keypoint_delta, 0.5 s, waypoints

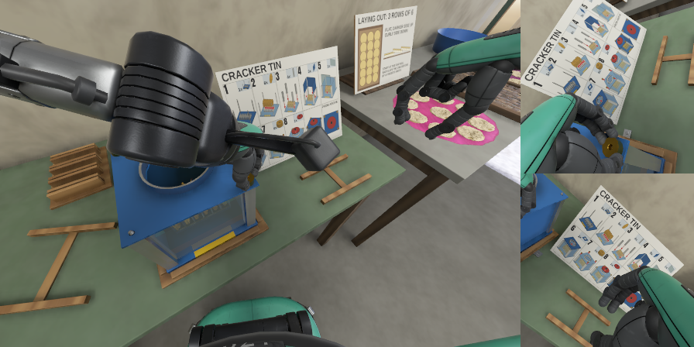R 253 174 244, -1 100 0, -58 0 81, 31, tips 15 24 124, 23 70 125, 7 70 125, -10 40 66, -22 39 59. L -17 264 204, 0 100 0, -27 0 -96, 17, tips 17 -29 123, 23 -61 125, 6 -61 124, -10 -40 64, -21 -39 57. Base. Head -7 42. Camera 475, 2 78 62, 100 -2 0

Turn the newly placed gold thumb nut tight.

R500500500500500500500501500t500500500r500500500l500500499 L502499500489501527510500473t499479493i498511496m500511495r500500496l500499496 B500500500 E500499
